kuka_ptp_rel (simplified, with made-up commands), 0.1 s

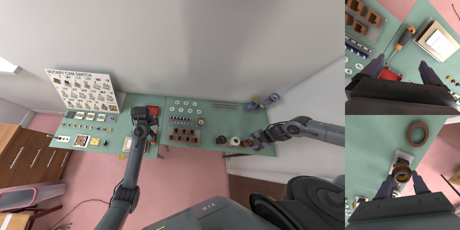R joints 49 104 -101 113 -39 1 -3, 167 -517 78, -2 17 -98, -99 -12 0, 50. L joints 15 -4 -29 96 11 -111 19, 461 46 126, 0 0 -100, 0 100 0, 94. Torso joints 592. Base. Camera 215 -19 821, 37 -13 -92, -33 -94 0

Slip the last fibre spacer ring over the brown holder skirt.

R: GRIP(61.3)
